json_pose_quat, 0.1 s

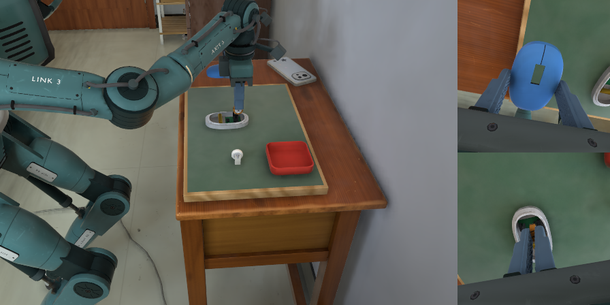R 545 31 80, 0 0 -100, 3 -100 0, 6. L 524 189 92, -14 0 -99, 4 -100 0, 59. Base. Camera 485 -769 570, 4 78 -62, 100 -4 0
{"right": {"position": [0.545, 0.031, 0.080], "rotation": [0.001, 1.000, 0.016, 0.002], "gripper": 0.006}, "left": {"position": [0.524, 0.189, 0.092], "rotation": [0.001, -0.997, -0.018, 0.069], "gripper": 0.059}, "base": [0.000, 0.000, 0.000]}

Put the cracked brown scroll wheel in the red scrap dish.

{"right": {"position": [0.568, -0.003, 0.093], "rotation": [-0.001, 1.000, 0.016, 0.017]}, "left": {"gripper": 0.047}}
